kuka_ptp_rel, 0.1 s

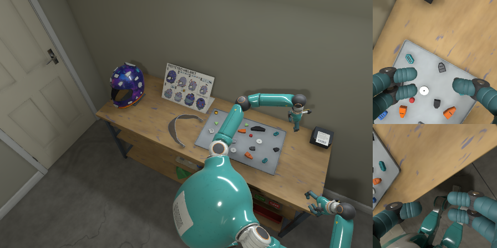R joints 77 61 -27 106 -76 92 -39, 475 -127 947, -8 52 -85, 13 -84 -53, 30, tips 0 -24 130, 12 23 131, -12 23 131. L joints 123 74 -70 82 -83 99 -70, 594 287 1073, 21 1 -98, -29 -96 -7, 41, tips 0 30 129, 12 -29 131, -12 -29 131. Torso joints 395. Base. Camera -223 -375 2211, 13 60 -79, 96 -27 -5

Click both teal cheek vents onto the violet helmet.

R: PTP_REL {A1 1.01, A2 0.73, A3 0.13, A4 0.55, A5 0.48, A6 -0.11, A7 0.43}
L: PTP_REL {A1 0.15, A2 0.19, A3 1.91, A4 0.37, A5 -0.64, A6 1.23, A7 0.32}
L: GRIP(41.7)
SET_torso({t1 -9.7})
